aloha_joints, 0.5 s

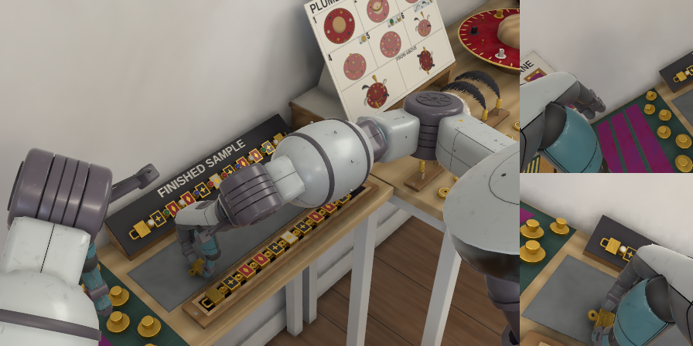R joints 116 30 -79 116 -135 91 -93, 730 52 808, 1 11 -99, 100 -7 0, 12, tips 21 34 153, 23 80 155, 9 54 83. L joints 129 69 -54 123 80 -97 49, 642 321 1079, 0 0 -100, -100 0 0, 119, tips 22 14 152, 30 -130 154, 6 -130 154. Torso joints 241. Base. Camera 72 514 1689, 55 -53 -64, -73 -69 -5
[2.247, 1.211, -0.950, 2.140, 1.402, -1.698, 0.851, 1.00, 0.022, 0.014, 0.152, 0.030, -0.130, 0.154, 0.006, -0.130, 0.154, 2.022, 0.518, -1.380, 2.020, -2.349, 1.586, -1.617, 0.10, 0.021, 0.034, 0.153, 0.023, 0.080, 0.155, 0.009, 0.054, 0.083, 0.241, 0.000, 0.000, 0.000]

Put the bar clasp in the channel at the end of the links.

[2.247, 1.210, -0.950, 2.141, 1.402, -1.700, 0.852, 1.00, 0.022, 0.014, 0.152, 0.030, -0.130, 0.154, 0.006, -0.130, 0.154, 2.063, 0.592, -1.329, 2.080, -2.273, 1.613, -1.647, 0.00, 0.022, 0.043, 0.151, 0.025, 0.071, 0.152, 0.009, 0.055, 0.079, 0.241, 0.000, 0.000, 0.000]
